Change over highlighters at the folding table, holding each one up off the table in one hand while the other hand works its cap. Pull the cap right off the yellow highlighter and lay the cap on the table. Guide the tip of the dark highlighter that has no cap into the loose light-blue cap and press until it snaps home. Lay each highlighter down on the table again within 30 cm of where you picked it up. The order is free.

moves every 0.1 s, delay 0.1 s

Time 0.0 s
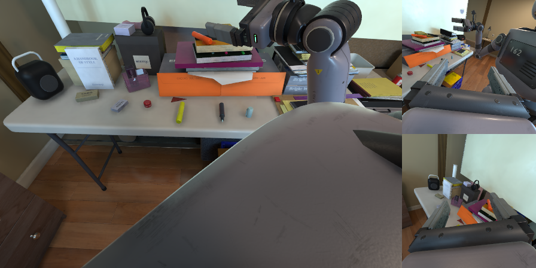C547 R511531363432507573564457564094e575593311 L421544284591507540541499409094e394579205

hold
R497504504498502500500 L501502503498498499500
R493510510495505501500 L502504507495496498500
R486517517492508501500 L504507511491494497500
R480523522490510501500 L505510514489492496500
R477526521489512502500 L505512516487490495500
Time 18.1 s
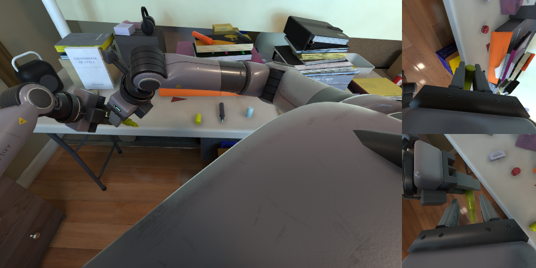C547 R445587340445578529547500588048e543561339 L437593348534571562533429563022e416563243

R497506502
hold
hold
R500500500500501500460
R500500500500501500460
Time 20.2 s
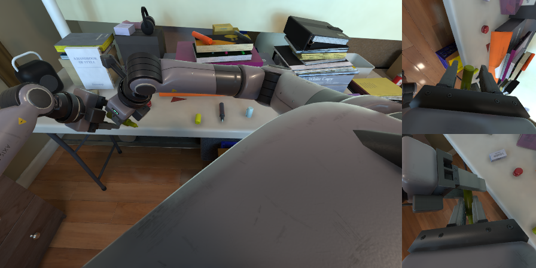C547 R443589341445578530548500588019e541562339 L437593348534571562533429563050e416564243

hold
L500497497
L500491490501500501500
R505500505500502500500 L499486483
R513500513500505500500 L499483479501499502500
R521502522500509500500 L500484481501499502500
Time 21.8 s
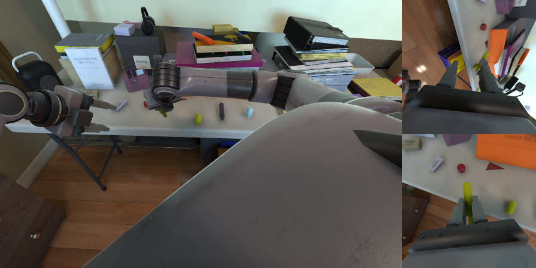C547 R467601372476578558593500538019e551565338 L436584337530571564535430562050e406565234

R516512523501518500500
R517513523501518500500
R518515523500518500500
R517519524500518500500
R516524524500517500500
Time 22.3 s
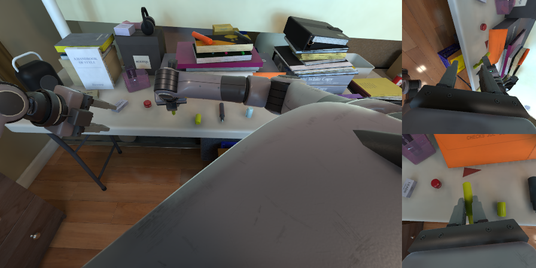C547 R476608383495578563600500508019e549567337 L437584337530571564535430562050e406565234

R512528519500512500500
R505529512
R501525506501501500500
R500518502
R500510500500500500529
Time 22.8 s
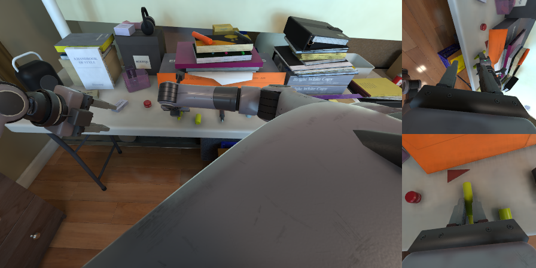C547 R480623391505577563600500493019e545572335 L437584337530571564535430562050e406565234

hold
R500504500 L500501501
hold
hold
hold
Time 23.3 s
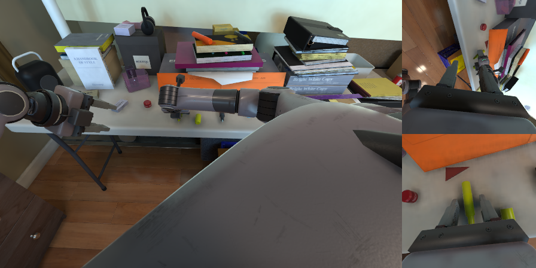C547 R480624391505577563600500493048e545573334 L437584337531571564535430562050e406565234

hold
hold
R500487497
R502474495
R509465493
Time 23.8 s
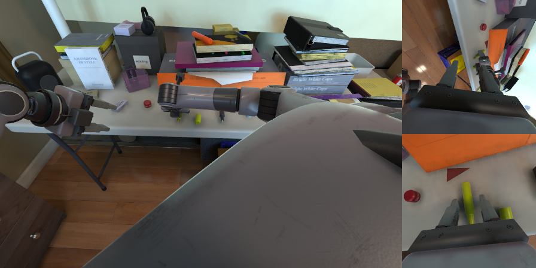C547 R480621390504577563600500493048e545573335 L437584337531571564535430562050e406565234

R519464491
R534476493499500500500
R546491495498500500500
R552501497498499500500
R552504498
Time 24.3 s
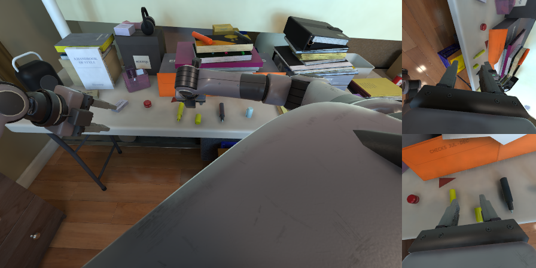C547 R496608386504578562600500494048e561566336 L437584337531571564535430562050e406565234

R551505498499500500500
R547506497498500500500
R537505498
R525503499
R513501499
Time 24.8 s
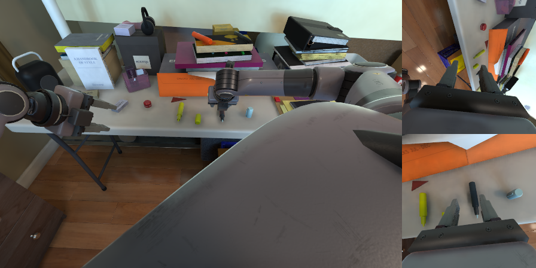C547 R520610385503579561600500494048e584556329 L437584337531571564535430562050e406565234

R505500500499500500500
hold
hold
R500509503
R500518506
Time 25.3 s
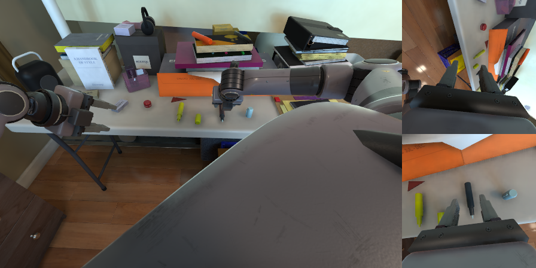C547 R522612385503580561600500494048e587555328 L437584337531571564535430562050e406565234

R501523508
R501523507
R501520505e495505502
R500515504
R500507503
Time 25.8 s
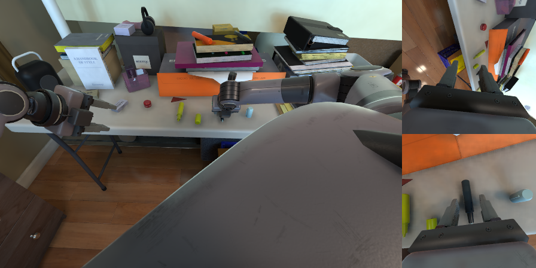C547 R523622388503580560600500494048e585558329 L437584337530571564535430562050e406565234

hold
hold
R500499499500500500460
R500499500500500500460
R500500500500500500460
R500500500500500500466
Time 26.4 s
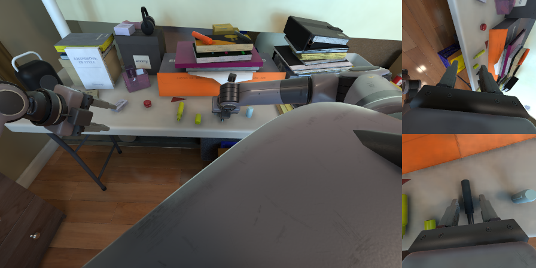C547 R523623389503580561600500494034e584558329 L437584337530571564535430562050e406565234

hold
R500500500
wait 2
R500488500
R499474500
R497461499500499500500
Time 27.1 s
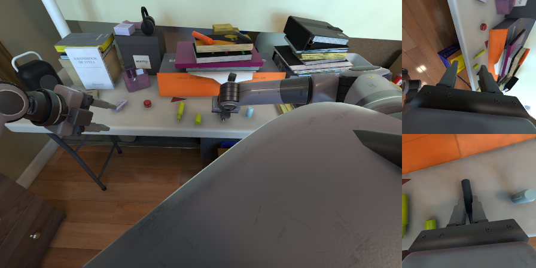C547 R523621388503580561600500494020e585558329 L437584337531571564535430562050e406565234

R492456495500497499500
R481462488500491499500
R468474480500486500500
R461484475501483501500
R459491474501482501500
